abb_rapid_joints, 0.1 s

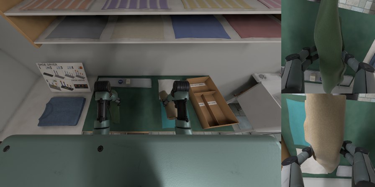R joints 0 -4 110 -3 -111 -98, 411 -227 190, -1 1 -100, -12 99 1, 56, tips 0 -42 145, 12 30 147, -12 31 147. L joints 0 -7 111 -8 -110 -86, 410 203 193, -1 1 -100, -12 99 1, 59, tips 0 43 145, 12 -35 148, -12 -31 147. Torso joints 936. Base. Head 0 60. Camera 125 -11 860, 49 1 -87, 0 -100 -1
T_ROB_R: MoveAbsJ [0.2,-3.6,110.3,-3.4,-110.6,-98.0], vmax, fine, tool0;
T_ROB_R: g_MoveTo 55.8;
T_ROB_R: Set_thumb [0.0,-42.5,145.3];
T_ROB_R: Set_index [11.5,29.9,146.7];
T_ROB_R: Set_middle [-11.5,31.0,146.9];
T_ROB_L: MoveAbsJ [-0.2,-7.0,110.5,-7.6,-110.4,-85.9], vmax, fine, tool0;
T_ROB_L: g_MoveTo 58.8;
T_ROB_L: Set_thumb [0.0,42.7,145.3];
T_ROB_L: Set_index [11.5,-35.3,147.5];
T_ROB_L: Set_middle [-11.5,-31.2,146.9];
Set_torso [935.9];
Set_base [0.0,0.0,0.0];
Set_head [0.0,60.3];

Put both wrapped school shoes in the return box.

T_ROB_R: MoveAbsJ [-0.9,-5.4,112.0,-5.8,-110.6,-99.0], vmax, fine, tool0;
T_ROB_R: g_MoveTo 40.7;
T_ROB_R: Set_thumb [0.0,-21.1,141.5];
T_ROB_R: Set_index [11.5,12.3,142.2];
T_ROB_R: Set_middle [-11.5,14.4,142.9];
T_ROB_L: MoveAbsJ [-1.2,-5.7,112.0,-5.9,-110.6,-85.5], vmax, fine, tool0;
T_ROB_L: g_MoveTo 43.4;
T_ROB_L: Set_thumb [0.0,19.8,141.4];
T_ROB_L: Set_index [11.5,-15.2,143.2];
T_ROB_L: Set_middle [-11.5,-15.7,143.1];
Set_base [9.1,-16.6,0.0];
Set_head [-0.1,60.3];
